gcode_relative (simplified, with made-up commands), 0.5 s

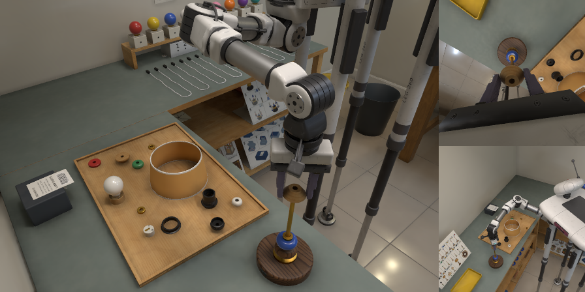R 368 539 249, 0 1 -100, 97 -23 0, 49. Base. Camera 580 1016 762, -10 -78 -61, -99 14 -3

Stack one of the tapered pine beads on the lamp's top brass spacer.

G91 G1 X-0.4 Y-1.0 Z-34.9 A7.1 B-1.9 C-0.1 S42.8
